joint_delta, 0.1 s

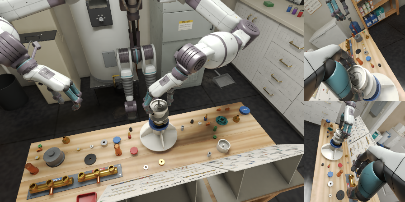R joints 41 79 -35 117 99 -60 -29, 527 -354 334, 0 1 -100, 53 85 1, 49, tips 21 23 153, 34 93 155, 9 93 155. L joints 63 41 -65 112 77 -65 -19, 557 9 250, 1 0 -100, -17 99 0, 71, tips 22 -13 153, 33 -106 154, 9 -105 154. Torso joints 564. Camera 1079 -138 835, -68 15 -72, 23 97 -2

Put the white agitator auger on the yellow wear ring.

R500500500500500500500501t500500500i500500500m500500500 L496500498498497504497485t501476497i499512499m500513498
